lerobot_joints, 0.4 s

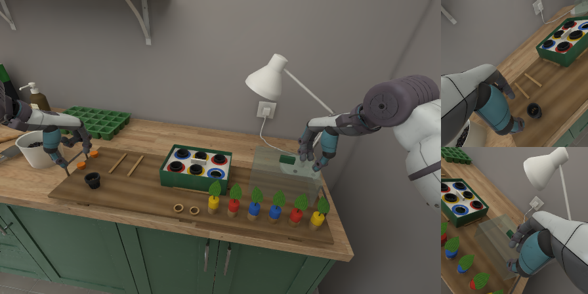R joints 118 78 -63 110 90 -77 14, 672 -413 1144, -1 0 -100, 94 34 -1, 25, tips 21 35 153, 34 81 154, 9 81 154. L joints 144 75 -99 130 77 -66 43, 625 275 1076, 4 0 -100, -96 27 -4, 32, tips 21 -22 153, 22 -94 154, 9 -55 93. Torso joints 383. Base. Camera 171 -193 1488, 82 6 -56, 13 -99 8
{"right_j1.pos": 117.6, "right_j2.pos": 77.5, "right_j3.pos": -62.7, "right_j4.pos": 110.3, "right_j5.pos": 89.5, "right_j6.pos": -77.0, "right_j7.pos": 13.8, "right_grip.pos": 21, "right_thumb_x.pos": 21.5, "right_thumb_y.pos": 35.3, "right_thumb_z.pos": 153.2, "right_index_x.pos": 33.8, "right_index_y.pos": 80.7, "right_index_z.pos": 154.3, "right_middle_x.pos": 9.0, "right_middle_y.pos": 81.0, "right_middle_z.pos": 154.3, "left_j1.pos": 143.5, "left_j2.pos": 75.1, "left_j3.pos": -98.9, "left_j4.pos": 129.7, "left_j5.pos": 76.5, "left_j6.pos": -66.5, "left_j7.pos": 43.3, "left_grip.pos": 27, "left_thumb_x.pos": 21.4, "left_thumb_y.pos": -21.8, "left_thumb_z.pos": 153.5, "left_index_x.pos": 21.9, "left_index_y.pos": -93.6, "left_index_z.pos": 154.4, "left_middle_x.pos": 8.6, "left_middle_y.pos": -54.5, "left_middle_z.pos": 92.7, "t1.pos": 382.8, "forward.pos": 0.0, "left.pos": 0.0, "turn_left.pos": 0.0}

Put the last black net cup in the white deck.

{"right_j1.pos": 117.6, "right_j2.pos": 77.6, "right_j3.pos": -62.7, "right_j4.pos": 110.3, "right_j5.pos": 89.5, "right_j6.pos": -77.0, "right_j7.pos": 13.8, "right_grip.pos": 21, "right_thumb_x.pos": 21.4, "right_thumb_y.pos": 35.4, "right_thumb_z.pos": 153.2, "right_index_x.pos": 33.8, "right_index_y.pos": 81.1, "right_index_z.pos": 154.3, "right_middle_x.pos": 9.0, "right_middle_y.pos": 81.1, "right_middle_z.pos": 154.3, "left_j1.pos": 139.8, "left_j2.pos": 73.8, "left_j3.pos": -100.0, "left_j4.pos": 130.8, "left_j5.pos": 71.5, "left_j6.pos": -64.3, "left_j7.pos": 46.9, "left_grip.pos": 27, "left_thumb_x.pos": 21.4, "left_thumb_y.pos": -21.7, "left_thumb_z.pos": 153.4, "left_index_x.pos": 21.9, "left_index_y.pos": -92.9, "left_index_z.pos": 154.4, "left_middle_x.pos": 8.6, "left_middle_y.pos": -54.6, "left_middle_z.pos": 92.8, "t1.pos": 382.8, "forward.pos": 0.0, "left.pos": 0.1, "turn_left.pos": 0.0}
